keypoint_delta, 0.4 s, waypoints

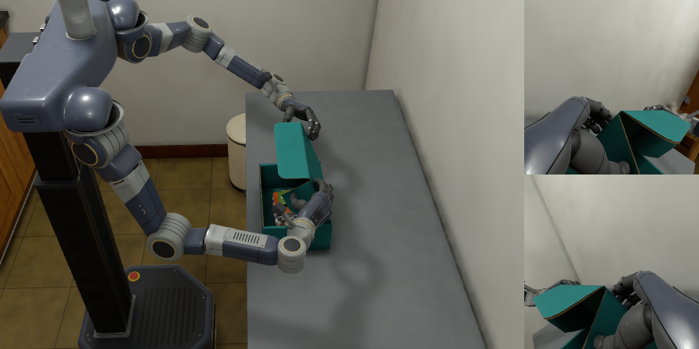R 112 1010 998, -21 35 91, 87 -36 34, 55, tips 15 11 125, 21 82 126, 4 81 125, -13 78 122, -28 79 110. L 101 1011 1232, -12 35 -93, -90 36 25, 57, tips 15 -10 125, 21 -83 126, 4 -83 125, -13 -83 121, -27 -85 110. Base. Camera 2044, 0 69 72, 100 0 0

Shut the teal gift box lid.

R492503500508503502498500499t500501499i500498500m500500500r500499500l500501500 L492503499510503498500499501t501499499i500501500m500500500l500501500 B500500500
